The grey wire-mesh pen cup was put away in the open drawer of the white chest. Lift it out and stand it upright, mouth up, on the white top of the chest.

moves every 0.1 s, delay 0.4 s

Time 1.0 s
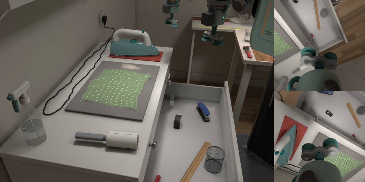C534 R544598546501600500554500416040e597491524 L563577436500600500554500416040e637504431

hold
R503508495499500500500
R507520486498501499500
R510531478496502498500
R512538472495503497500
R515542469494504497500
R516543468493504497500
R516542468493503497500
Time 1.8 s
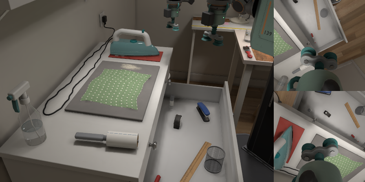C534 R545602544502600499553498415040e595493523 L563577436500600500554500416040e637504431

R515542468493503497500
R515542468493504497500e470531487
R515542468493504497500e472534486
R516541468493504497500e474536487
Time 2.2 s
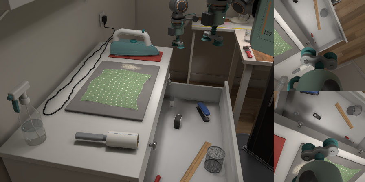C534 R553622529507599489548487413040e584500520 L563577436500600500554500416040e637504431

R517542468492504497500e475539487
R516541467493503498500
R516541467494503498500
R516541466496502499500
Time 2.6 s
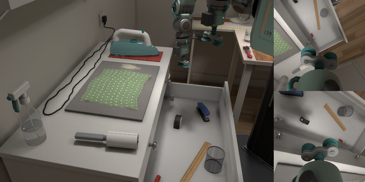C534 R559641515511597479542476412040e571513514 L563577436500600500554500416040e637504431

R516541466
R517540466499500500500
R517540466
R517541467e503538481
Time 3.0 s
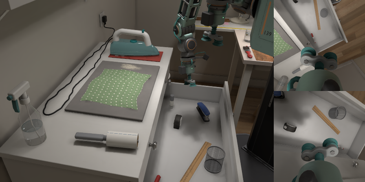C534 R567659501513594470536467413040e562531507 L563577436500600500554500416040e637504431

R517540467e502537486
R517539466e500538492
R517539466e502537492
R516535469e503537494
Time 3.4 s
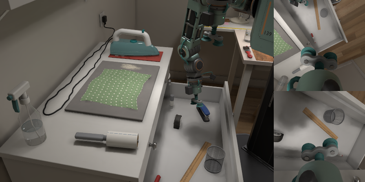C534 R574677486514594469536466413040e563548495 L563577436500600500554500416040e637504431

R514531473e502533497 Le501502501
R511524479e504528497
R508518483e503520499
R505511490e501513500
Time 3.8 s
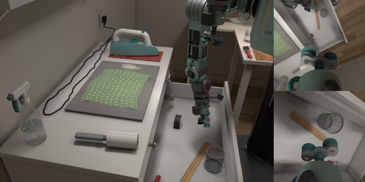C534 R582695471514594469536466413040e564565490 L563577436500600500554500416040e637504431

R502504497
hold
R500499500
hold
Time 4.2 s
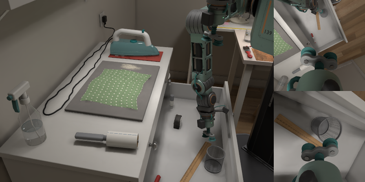C534 R587705463513594469536466413040e565577489 L563577436500600500554500416040e637503431

R502502501
R504505502
R505507501
R504508499
R504510498
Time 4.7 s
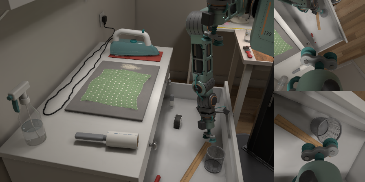C534 R587705462513594469536466413040e565579489 L563577436500600500554500416040e638504431

R503511497
R502511496
R502512496
R501512496499500500500
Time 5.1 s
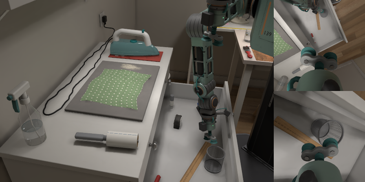C534 R588707462513594469536466413040e566581489 L563577436500600500554500416040e638504431

R501512497e500514504
R501512498498500499500e495516511
R501511499494500498500e490518518
R500509500490499496500
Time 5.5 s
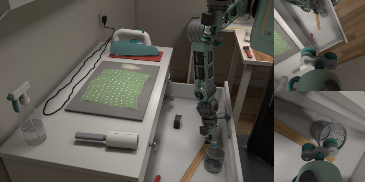C534 R590713461513594469536466413040e567587489 L563577436500600500554500416040e638504431

R500505500485500494500
R500502499482500493500
R501500500482500492500
R501500500481500492500
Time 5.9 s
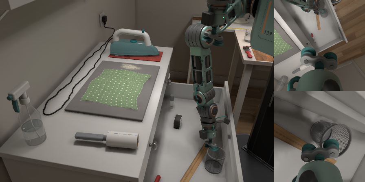C534 R590718460515592465536462415040e565593493 L563577436500600500554500416040e637504431

R501499499481500492500
R501498499481500492500
R501498499481499493500
R500493500486499495500
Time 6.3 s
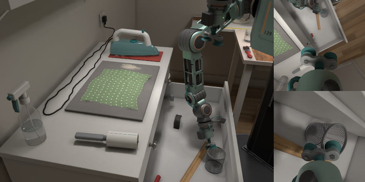C534 R590719459524579444531439427040e560603504 L563577436500600500554500416040e637504431

R500485501493500497500
R500473500
R500461500
R501456500500500500500
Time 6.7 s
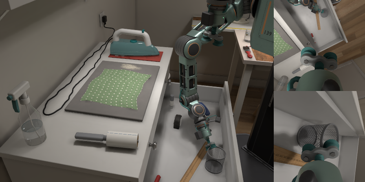C534 R590718459532558425523419446040e560615516 L563577436500600500554500416040e637504431

R501457500
R500462500
R500468500
R500479500
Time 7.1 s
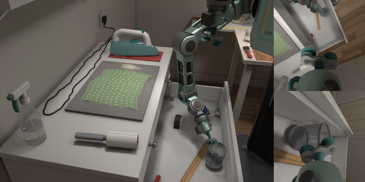C534 R590710459533553422521415451040e556608516 L563577436500600500554500416040e637504431

R500491500
hold
hold
R499498500
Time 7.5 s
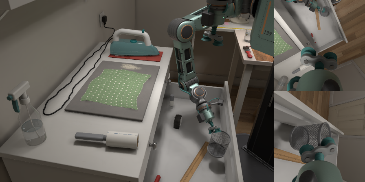C534 R590690459533553422521415451040e550592515 L563577436500600500554500416040e637504431

R495489498
R490478497500501500500
R485467496500503500500
R481459495500504500500
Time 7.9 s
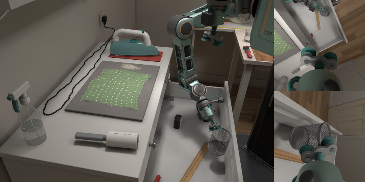C534 R590688459533553422521415451040e550590514 L563577436500600500554500416040e637504431

R479454494500505500500
R478453494500507500500
R479452494499510500500
R480451495499512500500
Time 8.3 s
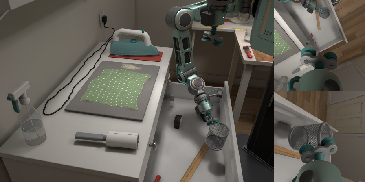C534 R585677457531553421519415450040e548581515 L563577436500600500554500416040e637504431

R480451495500514500500
R480451494500516500500
R478452493499516500500
R476454492499514500500
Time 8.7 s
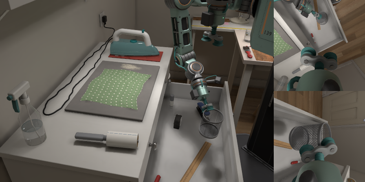C534 R576656455520553418513415449040e546561519 L563577436500600500554500416040e637504431

R472456490500513500500
R468460489500513500500
R460472486499512500500
R454486484498510500500e506493496
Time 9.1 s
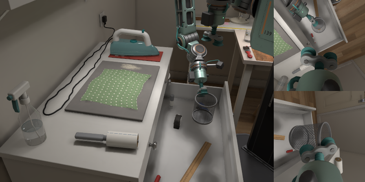C534 R566635452501553415501415447040e549540524 L563577436500600500554500416040e637504431

R451496484496509501500
R449499484495509501500
R449500484495508502500
R449499484495507502500
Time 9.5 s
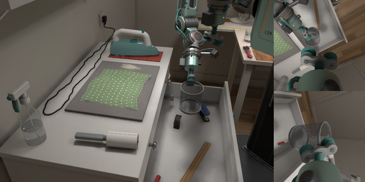C534 R550621446486552416491415449040e556524526 L563577436500600500554500416040e637504431

R450499485495504502500
R450501486495502502500
R454504487496500502500
R459508489497498501500
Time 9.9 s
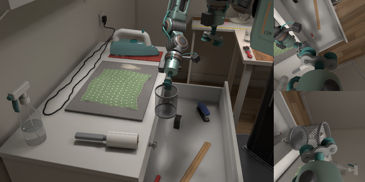C534 R528620439475546415487411456040e554529524 L563577436500600500554500416040e637504431

R468513491
R478517494
R488517497
R495515499500500501500
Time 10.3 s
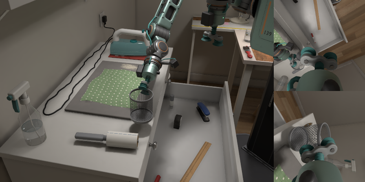C534 R509621433472541413487409461040e549540523 L563577436500600500554500416040e637504431

R499509500
hold
hold
R501500500
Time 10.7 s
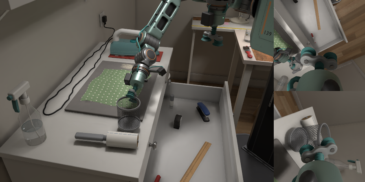C534 R498628430473540412488408462040e547552521 L563577436500600500554500416040e637504431

hold
hold
hold
R500501499
